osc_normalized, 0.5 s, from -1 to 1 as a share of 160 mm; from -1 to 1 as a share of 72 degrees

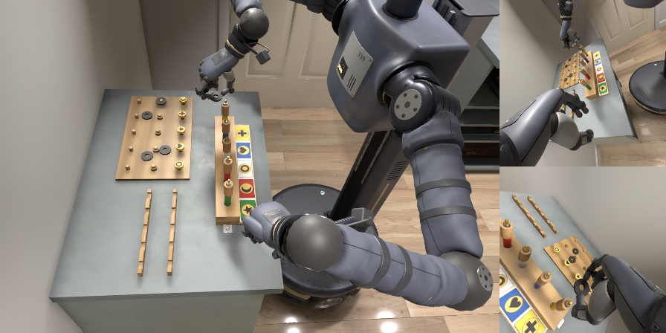R 445 -94 147, 0 0 -100, 98 20 0, 16, tips 18 25 106, 18 67 108, 6 45 64, -10 41 58, -22 41 52. L 414 390 204, 0 0 -100, -21 98 0, 31, tips 15 -24 124, 24 -70 125, 6 -70 125, -10 -40 66, -21 -39 60. Base. Camera 571 695 829, -19 -61 -77, -98 21 8

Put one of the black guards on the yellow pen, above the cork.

[-0.148, -0.021, -0.007, 0.000, 0.000, 0.000, 0.99, 0.000, 0.000, 0.000, 0.000, 0.000, 0.000, 0.000, 0.000, 0.000, 0.000, 0.000, 0.000, 0.000, 0.000, 0.000, 0.000, 0.000, 0.000, 0.000, 0.000, 0.000, 0.37, 0.000, 0.000, 0.000, 0.000, 0.000, 0.000, 0.000, 0.000, 0.000, 0.000, 0.000, 0.000, 0.000, 0.000, 0.000, 0.000, 0.000, 0.000]
